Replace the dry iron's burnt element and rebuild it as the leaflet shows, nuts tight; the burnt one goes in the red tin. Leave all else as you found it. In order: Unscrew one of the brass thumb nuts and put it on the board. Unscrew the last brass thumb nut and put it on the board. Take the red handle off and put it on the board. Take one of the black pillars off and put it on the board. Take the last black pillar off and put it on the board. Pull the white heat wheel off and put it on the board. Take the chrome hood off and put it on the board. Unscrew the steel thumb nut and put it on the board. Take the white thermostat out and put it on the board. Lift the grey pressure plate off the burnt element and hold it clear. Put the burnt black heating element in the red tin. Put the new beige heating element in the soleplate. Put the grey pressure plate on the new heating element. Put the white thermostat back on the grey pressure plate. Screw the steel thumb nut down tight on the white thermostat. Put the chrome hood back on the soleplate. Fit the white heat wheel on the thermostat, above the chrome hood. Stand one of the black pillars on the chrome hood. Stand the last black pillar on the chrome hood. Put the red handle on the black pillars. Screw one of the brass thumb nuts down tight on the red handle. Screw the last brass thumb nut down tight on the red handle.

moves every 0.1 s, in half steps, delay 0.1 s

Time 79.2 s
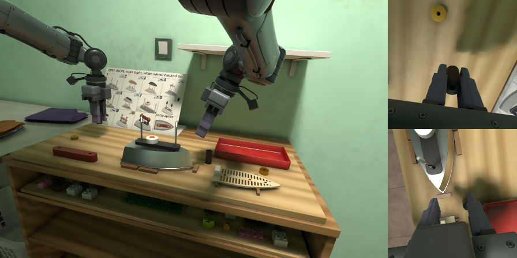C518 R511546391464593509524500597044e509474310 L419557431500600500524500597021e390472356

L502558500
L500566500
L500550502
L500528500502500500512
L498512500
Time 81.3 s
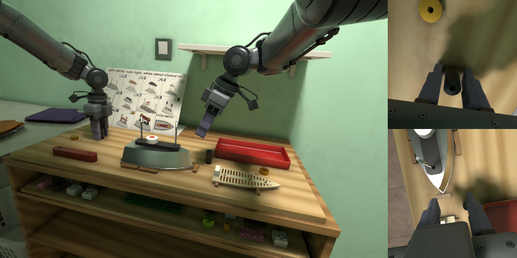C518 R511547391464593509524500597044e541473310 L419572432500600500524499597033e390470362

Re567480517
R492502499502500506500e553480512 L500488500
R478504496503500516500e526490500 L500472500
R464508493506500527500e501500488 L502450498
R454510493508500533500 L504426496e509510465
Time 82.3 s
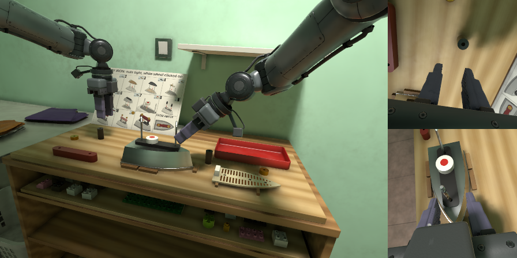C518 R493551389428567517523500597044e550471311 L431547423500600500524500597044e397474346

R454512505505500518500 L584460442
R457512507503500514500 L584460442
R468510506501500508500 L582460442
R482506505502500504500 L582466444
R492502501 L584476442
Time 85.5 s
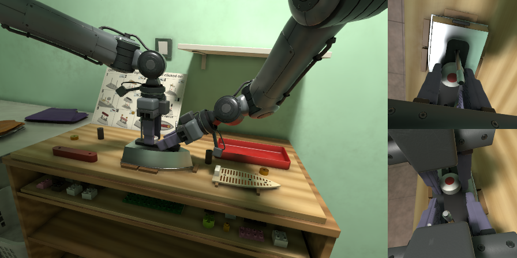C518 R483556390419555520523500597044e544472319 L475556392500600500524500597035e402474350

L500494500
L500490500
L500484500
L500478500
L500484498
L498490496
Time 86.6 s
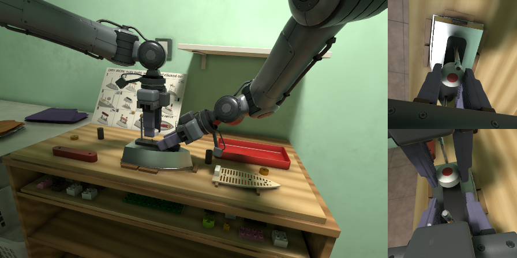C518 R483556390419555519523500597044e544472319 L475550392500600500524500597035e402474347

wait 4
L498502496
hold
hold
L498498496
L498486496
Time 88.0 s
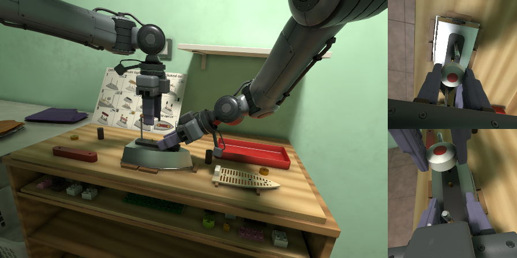C518 R483556390419555519523500597044e544472319 L475540392500600500524500597035e405475341

R502516494 L489450507
R500502498 L477460518
R498482500 L457476539
R498462502498500494500 L438490558
R498460504497500484500 L429506569
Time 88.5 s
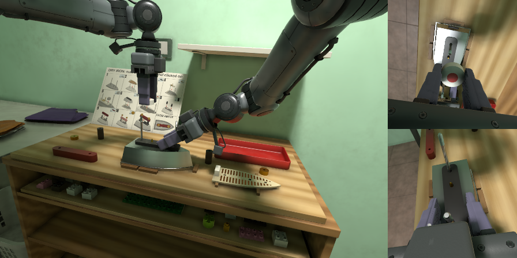C518 R483554390420557519523500597044e545472315 L468528398500600500524500597035e411475333

R496470502494500473504 L429524567
R494484502492500467500 L433544561
R494494502492500465500e488504493 L440560556
R494498502493500463500 L444570550
R494500502491500463500 L449576546
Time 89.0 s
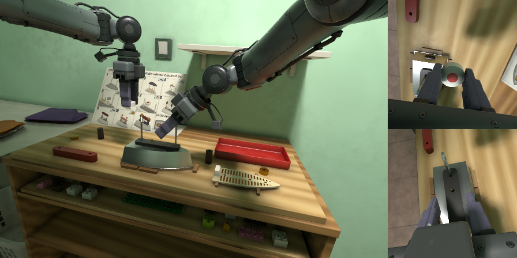C518 R482548390436576515523500597048e544472311 L452536414500600500524500597035e407475341

R496498502491500463500 L453576545
R496498502493500463500 L455570543
R496498500491500463500 L466552530
R496498502491500463500 L479534518
R498496502491500463500 L491516509
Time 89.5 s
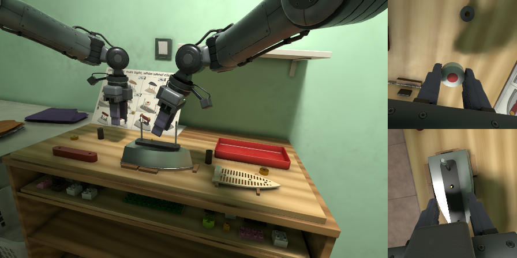C518 R481547391467594508524500597048e540473316 L439555425500600500524500597035e397473355

R498496500491500463500
R496496500492498467500
R498496500494498473500
R500498500495500484500
hold
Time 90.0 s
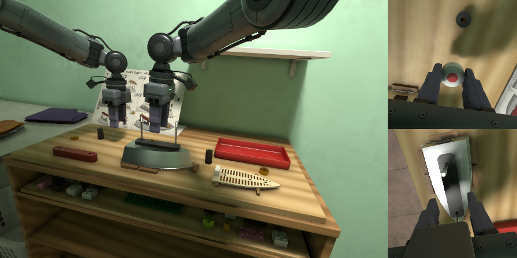C518 R480546391497600500523500597048e530473325 L438557427500600500524500597035e396473356

hold
hold
hold
hold
L502500502
hold
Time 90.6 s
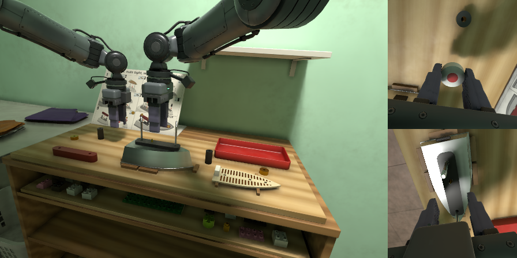C518 R480546391500600500523501597048e529473326 L438557426500600500524500597035e396473356

hold
hold
R500516500 L500518500
R500534500 L500540500
R500548500502502500500 L502558500
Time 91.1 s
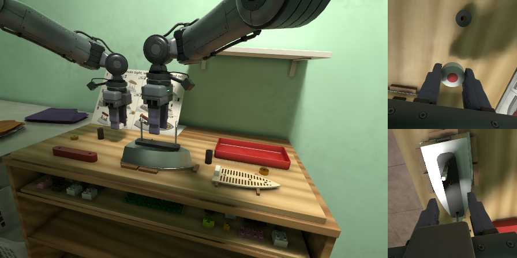C518 R480548391500600499523501597048e529473327 L438560427500600500524500597035e396472357

R500556500 L502566500
R502544500500500500500 L500552500
R502524502 L498528502
L498512500
hold
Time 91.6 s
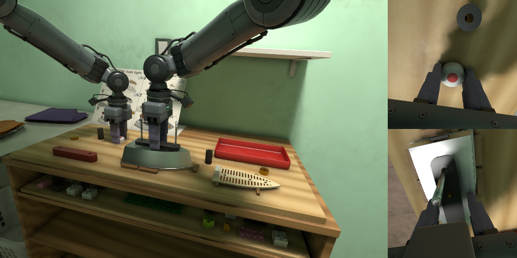C518 R480559391500600500524500597048e533471332 L438573427500600500524500597035e397471364

R500500500
R500500498500500500460 L500500498500500500512
R500500498500500500460
R500500500500500500460 L500500500
hold
R500500500500500500460
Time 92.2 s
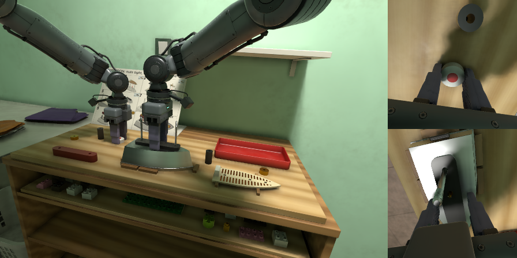C518 R480559391500600500524500597041e533471332 L438573427500600500524500597035e397471364

hold
R500498500 L502498500
R498484500 L502488500
R498466500 L500472498
R498452500 L496450494
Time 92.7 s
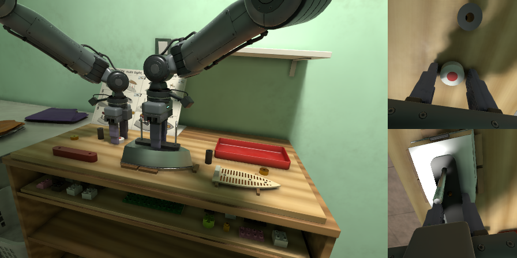C518 R480558391500600500524500597031e533471331 L438572427500600500524500597047e397471363

R498442500 L493432485
R498438500 L488424473
R500442502 L483430463
R500464500e470506470 L486458473
Re484506471 Le510504479
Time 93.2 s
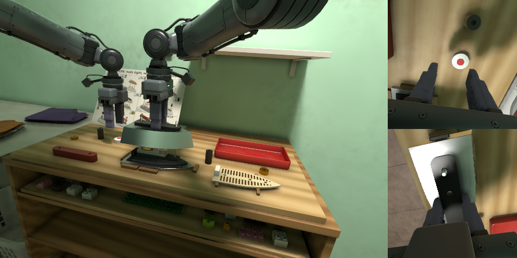C518 R480542391500600500524500597031e526473324 L436554421500600500524500597047e393473350

R500498502e494504473
Re498504476 L500500498
Re500504478
Re501504480
R500492500 L499492492500500500495
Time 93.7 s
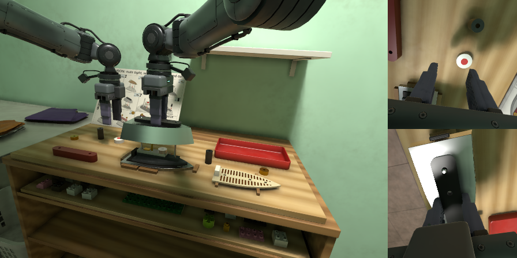C518 R480541391500600500524500597031e524474317 L435552420500600500524500597047e394474347

R500468500 L490466471
R500446500 L482444451
R498438498 L476438444
R500438502e473500482 L478446450
R502442506e475498488 L483460465
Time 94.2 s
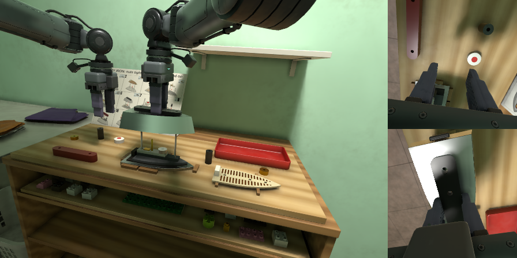C518 R480531391500600500524500597031e518475312 L432542411500600500524499597047e399474334

R507448515e474496502 L489476479
R519462543e476496528 L495490492
R529482568e484494551
R534508581
R534534579
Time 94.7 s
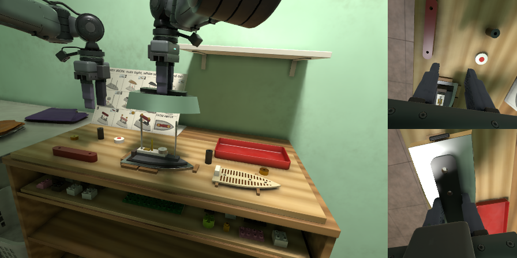C518 R484520400500600500524500597031e512474317 L429536406500600500524500597042e404474326

R531558570
R528576562 L500500500
R522584554
R521580544
R516560529
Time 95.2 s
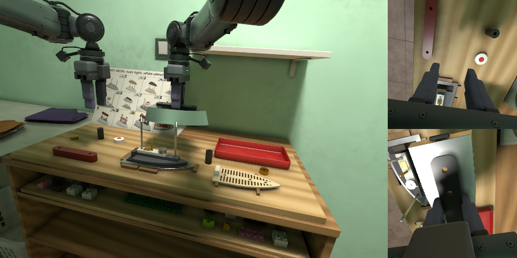C518 R492537418500600499524501597031e520470336 L429536406500600500524500597042e404474326

R511536517
R504516506
hold
R500500500
hold
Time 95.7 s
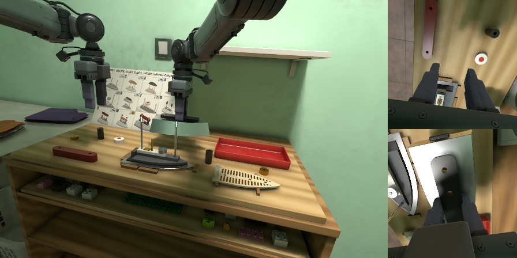C518 R494546423500600500524500597031e523468342 L429536406500600500524500597042e404474326

R500504500
R500520500
R502540500
R500560502
R500564502
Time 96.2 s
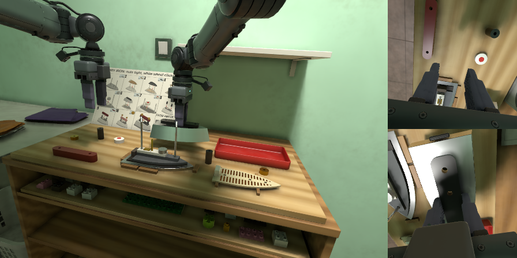C518 R495553423500600500524500597031e523467344 L429536406500600500524500597042e404474326

R500546500
R502524500500500498512
R500508500
hold
hold
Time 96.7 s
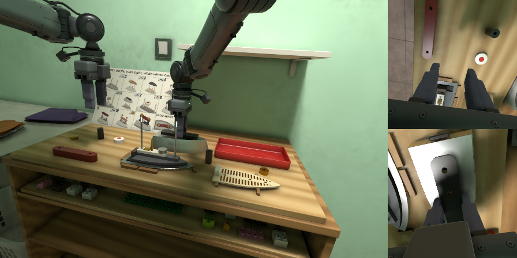C518 R495561423501600500524500597031e522464349 L429536406500600500524500597042e404474326

hold
hold
R500494500
R500480500
R500464498
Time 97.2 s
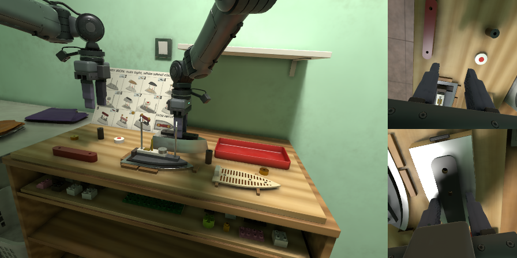C518 R494560423501600500524500597043e522464349 L429536406500600500524500597042e404474326

R498448496500504502500
R497444488500510502500
R490460471500520500500
R485478455500530500500
R482492449500536500500
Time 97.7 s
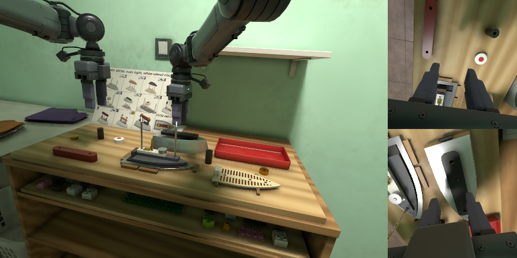C518 R493548418500600500535500594043e523469340 L429536406500600500524500597042e404474326

R482502449500536500500
R482504451500536500500
R484504451500536500500
R482504449500536500500
R482506449500536500500
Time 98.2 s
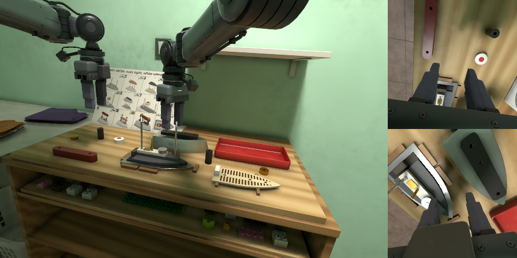C518 R488548404500600500565500576043e522473325 L429536406500600500524500597042e404474326

R482506449500536500500
R483504453500534500500
R487502461498528500500
R490502471498520500500
R495502486500510500500
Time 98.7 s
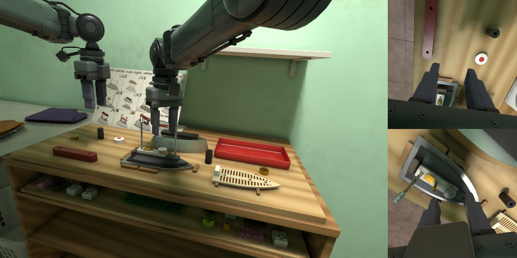C518 R483550391500600500586500552043e523475312 L429536406500600500524500597042e404474326

hold
R500500502
R500500502500500500500
R500504500
R500518500
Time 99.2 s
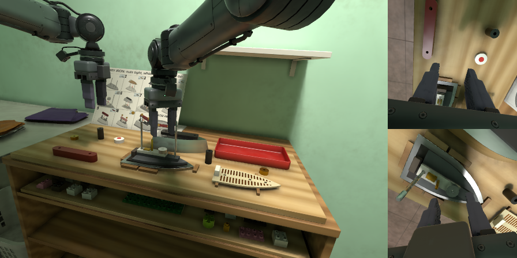C518 R483550391500600500586500550043e523475312 L429536406500600500524500597042e404474326

R500536502
R498552502
R500556500
R500540500
R500522500500500500460
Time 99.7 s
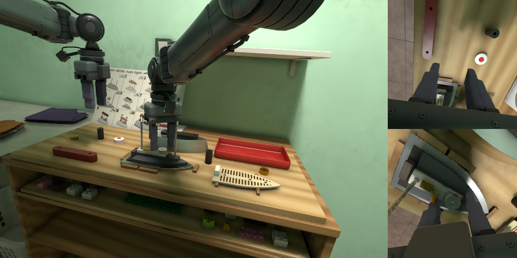C518 R483561391500600500586500550043e522474315 L429536406500600500524500597042e404474326

R500508500500500500460
R500502500500500500460
hold
R500500500500500500461
hold
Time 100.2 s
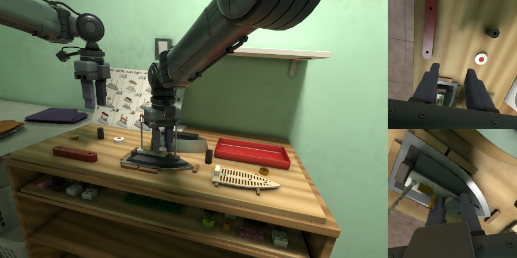C518 R483563391500600500586500550026e522474316 L429536406500600500524500597042e404474326

R500498500500486500500
R498498500500440500500
R498498500500400500500
R498498498500384500500e530496524
R498498498500382500500
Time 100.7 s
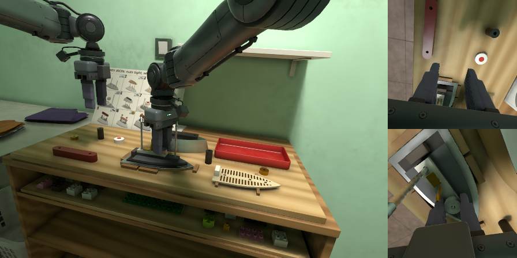C518 R483563391500600500550500587026e525474319 L429536406500600500524500597042e404474326

R500498498500382500500
R500498498500390500500
R500498498500410500500
R500498500500434500510
R500498500500464500509
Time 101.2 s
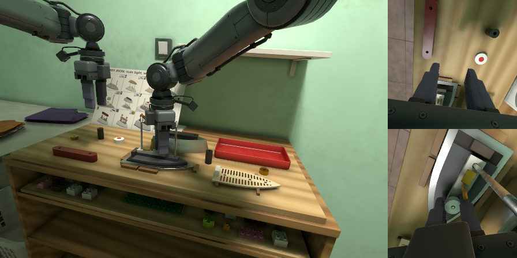C518 R483563390500600500455500589026e533472329 L429536406500600500524500597042e404474326

R500498500500498500500
R500498502500534500500
R500498502500564500500
R498500502500590500500
R500502502500610500500
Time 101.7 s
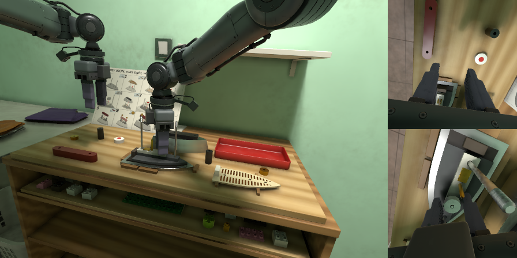C518 R483563390500600500478500598035e533472328 L429536406500600500524500597042e404474326

R500500502500616500500
R502500502500616500500
R502500502500616498500
R502500502500602498465
R500500502500558500500
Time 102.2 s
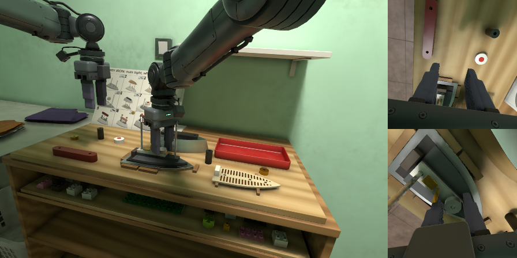C518 R483563391500600500577500564035e523474318 L429536406500600500524500597042e404474326

R502500500502502500500
R500500500502442498500
R498500498500400500500
R498500498500384500500
R500500498500380500500
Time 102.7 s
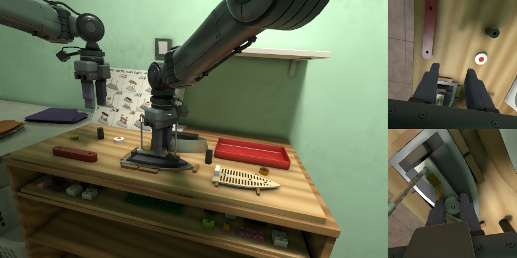C518 R483563391500600500551500586026e525474319 L429536406500600500524500597042e404474326

R500500498500380500500
R500500498500386500500
R502500498500406500500
R502500500502432500510e518492525
R502500500502462500509
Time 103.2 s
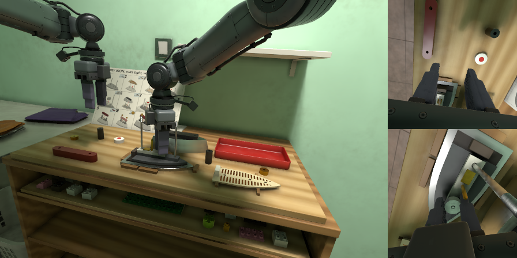C518 R483563390500600500456500590026e533472329 L429536406500600500524500597042e404474326

R500500500500494498500
R500500502500530498500
R500500502500562500500
R498500502500590500500
R500500502500610500500
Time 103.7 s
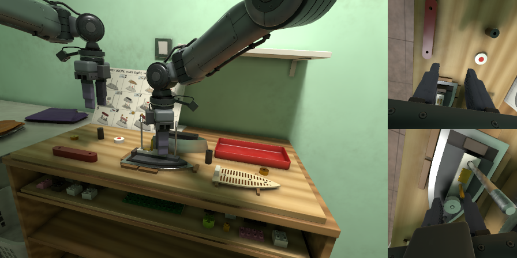C518 R483563390500600500479500598035e532472328 L429536406500600500524500597042e404474326

R500500502502616500500
R502500502502616498500
R502500502500616500500
R502500502500600500465
R502500500500556498500
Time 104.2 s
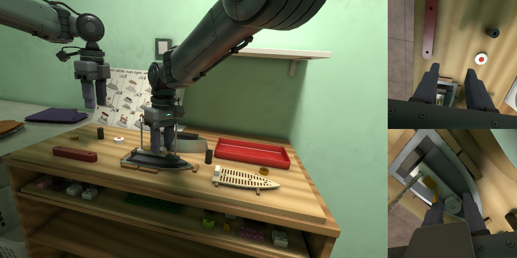C518 R483563391500600500582500557035e522474316 L429536406500600500524500597042e404474326

R500500502500504498500
R498500502500442500500
R498500500500398500500
R500500498500384502500
R500500498500382500500
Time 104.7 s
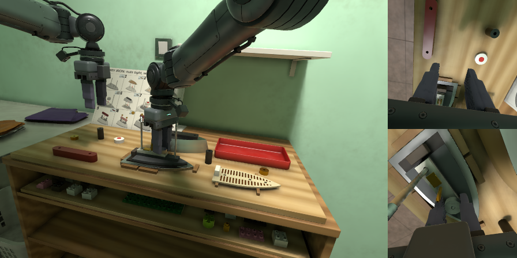C518 R482563391500600500550500587026e525474319 L429536406500600500524500597042e404474326

R500500498500380500500
R502500498500386500500
R502500498500406500500
R502500500500432500510
R502500500500464500500
